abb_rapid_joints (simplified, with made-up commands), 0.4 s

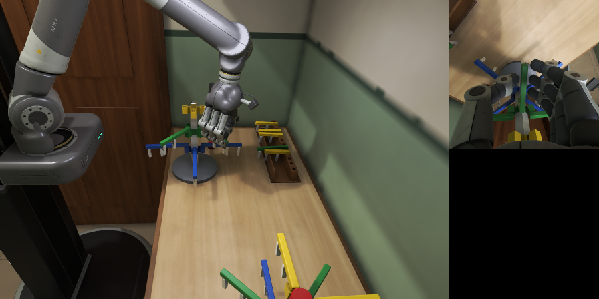R joints -28 24 -29 101 -13 76 107, 562 31 208, -10 -6 -99, -67 -74 11, 17, tips 0 -21 176, 30 20 178, 0 19 178, -30 19 178. Torso joints 725. Base. Camera 514 -698 675, 7 81 -58, 100 -6 4
MoveAbsJ [-28.0,23.5,-28.7,100.7,-12.7,76.3,107.4], v10, fine, tool0;
g_MoveTo 17.3;
Set_thumb [0.0,-21.3,175.8];
Set_index [30.3,19.8,178.3];
Set_middle [0.0,19.3,178.2];
Set_ring [-30.3,19.2,177.8];
Set_torso [724.7];
Set_base [0.0,0.0,0.0];

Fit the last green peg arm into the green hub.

MoveAbsJ [-27.8,22.7,-28.5,98.3,-14.9,79.9,104.5], v60, fine, tool0;
g_MoveTo 18.3;
Set_thumb [0.0,-21.4,175.7];
Set_index [30.3,19.4,178.3];
Set_middle [0.0,19.4,178.1];
Set_ring [-30.3,19.4,177.8];
Set_base [-0.1,0.0,0.0];
